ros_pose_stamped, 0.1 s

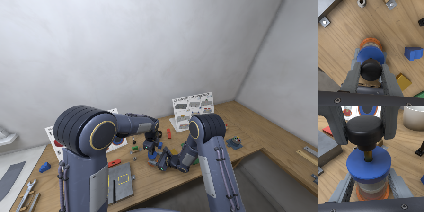R 427 72 60, 34 80 -49, 92 -39 0, 56. L 429 75 149, 1 1 -100, 94 -34 0, 34. Base. Camera 60 6 749, 81 6 -58, 7 -100 0
right_pose: {position: {x: 0.4273, y: 0.0722, z: 0.0598}, orientation: {x: -0.720, y: -0.477, z: -0.421, w: 0.277}}
right_gripper: {position: 0.0562}
left_pose: {position: {x: 0.4289, y: 0.0752, z: 0.1488}, orientation: {x: -0.819, y: -0.574, z: -0.004, w: 0.000}}
left_gripper: {position: 0.0342}
base: {forward: 0.0000, left: 0.0000, turn_left: 0.000}

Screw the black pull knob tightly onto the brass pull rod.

right_pose: {position: {x: 0.4274, y: 0.0723, z: 0.0593}, orientation: {x: -0.721, y: -0.478, z: -0.420, w: 0.275}}
right_gripper: {position: 0.0484}
left_pose: {position: {x: 0.4289, y: 0.0751, z: 0.1462}, orientation: {x: -0.922, y: -0.387, z: -0.004, w: 0.000}}
left_gripper: {position: 0.0000}
